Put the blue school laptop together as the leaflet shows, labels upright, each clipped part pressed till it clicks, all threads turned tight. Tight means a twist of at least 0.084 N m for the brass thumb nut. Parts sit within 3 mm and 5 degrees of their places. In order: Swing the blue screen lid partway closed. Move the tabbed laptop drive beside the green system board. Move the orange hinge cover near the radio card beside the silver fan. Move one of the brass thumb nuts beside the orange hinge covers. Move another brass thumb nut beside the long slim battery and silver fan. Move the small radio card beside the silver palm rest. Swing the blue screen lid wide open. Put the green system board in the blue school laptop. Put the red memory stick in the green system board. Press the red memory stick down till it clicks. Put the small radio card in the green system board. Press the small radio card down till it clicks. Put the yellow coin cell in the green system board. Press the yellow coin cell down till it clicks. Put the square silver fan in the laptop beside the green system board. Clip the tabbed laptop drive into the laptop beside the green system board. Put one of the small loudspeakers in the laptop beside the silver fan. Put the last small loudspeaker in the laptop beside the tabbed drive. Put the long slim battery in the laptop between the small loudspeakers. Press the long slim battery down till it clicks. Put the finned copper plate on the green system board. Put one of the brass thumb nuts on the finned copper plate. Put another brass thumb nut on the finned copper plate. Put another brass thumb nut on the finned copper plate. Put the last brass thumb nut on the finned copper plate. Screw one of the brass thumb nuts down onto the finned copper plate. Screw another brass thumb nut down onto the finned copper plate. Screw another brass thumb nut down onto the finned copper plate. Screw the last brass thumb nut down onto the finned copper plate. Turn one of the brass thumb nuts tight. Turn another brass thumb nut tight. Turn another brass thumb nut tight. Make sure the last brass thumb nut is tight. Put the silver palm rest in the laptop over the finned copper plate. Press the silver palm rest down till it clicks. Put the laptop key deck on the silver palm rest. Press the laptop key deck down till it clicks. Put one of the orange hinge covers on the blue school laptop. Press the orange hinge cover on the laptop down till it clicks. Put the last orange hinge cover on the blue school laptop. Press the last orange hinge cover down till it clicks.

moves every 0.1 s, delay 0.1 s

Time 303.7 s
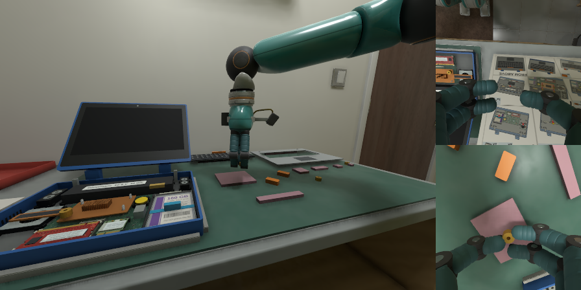C510 R513528333501600500490500401004t500488629i512512631m488506629e584457312 L400478267499600500404499474025t500522629i512480631m488480630e368445205

R485500492500459500500
R484501492500459500500
R483500492500459500500
R482500491500460500500e484501504
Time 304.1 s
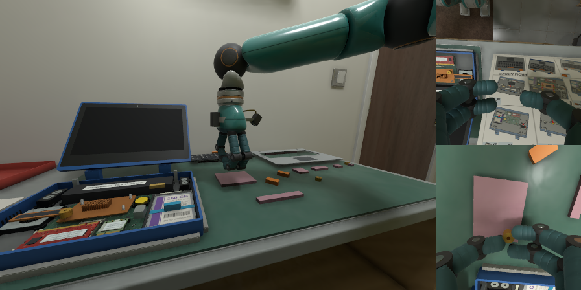C510 R505528329501600500556499417004t500488629i512512631m488506629e577459314 L400478267499600500404499474025t500522629i512480631m488480630e368445205

R479500489500460500500e481500504
R474500487500459500500e478501504
R469500484500461500500e473502504
R461500480500469500500e465503504
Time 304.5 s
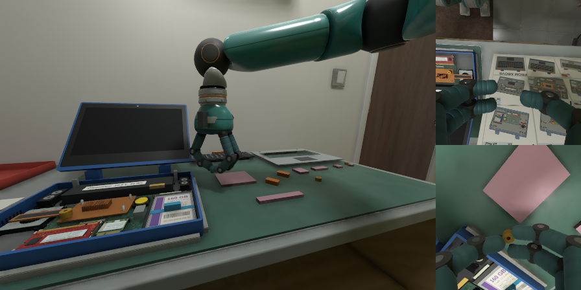C510 R496529324501600500591499458004t500488629i512512631m488506629e570459315 L400478267499600500404499474025t500522629i512480631m488480630e368445205

R454500476500480500500e458502502
R451500474500490501500
R451500475
R454502476500500500500
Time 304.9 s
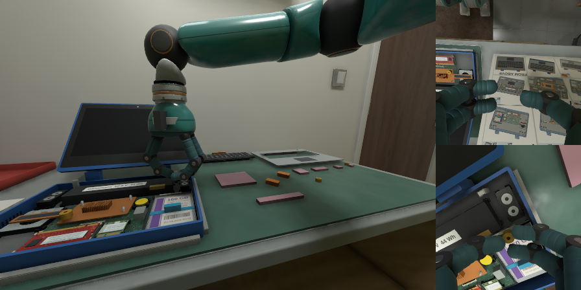C510 R474529312501600500599499483004t500488629i512512631m488506629e547461315 L400478267499600500404499474025t500522629i512480631m488480630e368445205

R458501478
R471506485e470501493
R485510492e484502496
R495508497e495504499
